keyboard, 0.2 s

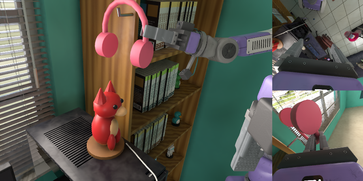R 35 102 518, -96 -20 -19, 22 -13 -97, 17. L 153 188 133, 0 100 0, 5 0 -100, 94. Camera 1600, 3 46 89, 100 -7 0

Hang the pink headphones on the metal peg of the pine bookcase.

R> a17 f1 w26 x17
